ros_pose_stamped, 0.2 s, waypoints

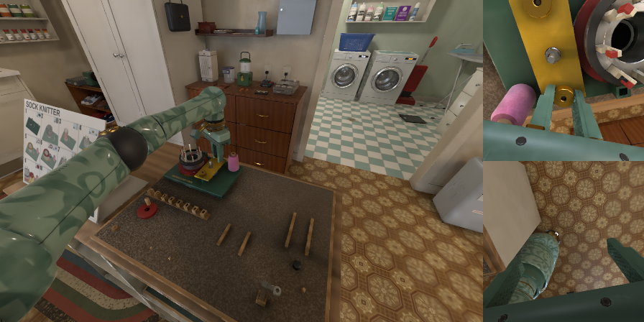R 402 -363 232, -1 0 -100, 0 -100 0, 110. L 666 343 70, 0 0 -100, 45 89 0, 23. Base. Camera 198 36 469, 73 33 -60, 41 -91 0
right_pose: {position: {x: 0.4021, y: -0.3629, z: 0.2325}, orientation: {x: -1.000, y: 0.001, z: 0.004, w: 0.001}}
right_gripper: {position: 0.1100}
left_pose: {position: {x: 0.6665, y: 0.3431, z: 0.0698}, orientation: {x: 0.232, y: 0.973, z: 0.000, w: 0.000}}
left_gripper: {position: 0.0233}
base: {forward: 0.0000, left: 0.0000, turn_left: 0.000}

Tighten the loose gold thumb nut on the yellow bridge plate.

right_pose: {position: {x: 0.4018, y: -0.3630, z: 0.2325}, orientation: {x: -1.000, y: 0.001, z: 0.004, w: 0.001}}
left_pose: {position: {x: 0.6661, y: 0.3428, z: 0.0702}, orientation: {x: 0.231, y: 0.973, z: 0.000, w: 0.000}}
left_gripper: {position: 0.0383}
base: {forward: 0.0001, left: -0.0001, turn_left: 0.000}
